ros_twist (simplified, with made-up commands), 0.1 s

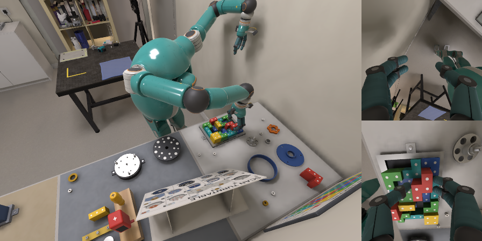R 459 27 68, 0 -1 -100, 87 -50 1, 44, tips 0 -31 145, 12 31 146, -12 31 146. L 262 415 284, 0 0 -100, -1 -100 0, 56, tips 0 37 146, 12 -36 146, -12 -36 147. Base. Camera 567 -609 787, -39 51 -76, 81 59 -2

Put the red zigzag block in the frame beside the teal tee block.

right_twist: {linear: {x: 0.001, y: -0.001, z: 0.242}, angular: {x: 0.00, y: 0.01, z: -0.44}}
right_gripper: {position: 0.056}
right_thumb: {thumb_x: 0.000, thumb_y: 0.000, thumb_z: 0.000}
right_index: {index_x: 0.000, index_y: 0.000, index_z: 0.000}
right_middle: {middle_x: 0.000, middle_y: 0.000, middle_z: 0.000}
left_twist: {linear: {x: 0.000, y: 0.000, z: 0.000}, angular: {x: 0.00, y: 0.00, z: 0.00}}
left_gripper: {position: 0.057}
left_thumb: {thumb_x: 0.000, thumb_y: 0.000, thumb_z: 0.000}
left_index: {index_x: 0.000, index_y: 0.000, index_z: 0.000}
left_middle: {middle_x: 0.000, middle_y: 0.000, middle_z: 0.000}
cmd_vel: {linear: {x: 0.000, y: 0.000}, angular: {z: 0.00}}
